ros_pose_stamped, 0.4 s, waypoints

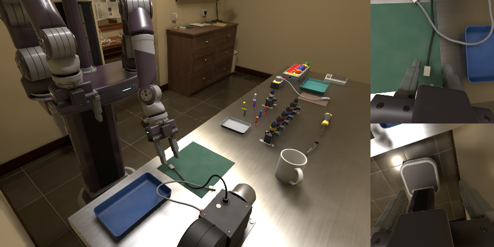R 329 -184 216, 0 0 -100, 0 -100 0, 94. L 482 20 60, 50 -7 -86, -14 -99 -1, 42. Camera 919 -343 568, -60 59 -55, 69 72 2
right_pose: {position: {x: 0.3292, y: -0.1836, z: 0.2157}, orientation: {x: -1.000, y: 0.000, z: 0.001, w: 0.000}}
right_gripper: {position: 0.0940}
left_pose: {position: {x: 0.4823, y: 0.0196, z: 0.0600}, orientation: {x: 0.962, y: -0.069, z: 0.262, w: 0.015}}
left_gripper: {position: 0.0420}

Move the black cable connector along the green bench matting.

right_pose: {position: {x: 0.3291, y: -0.1834, z: 0.2158}, orientation: {x: -1.000, y: 0.000, z: 0.000, w: 0.000}}
left_pose: {position: {x: 0.4795, y: 0.0251, z: 0.0411}, orientation: {x: 0.965, y: -0.053, z: 0.258, w: 0.015}}
left_gripper: {position: 0.0391}
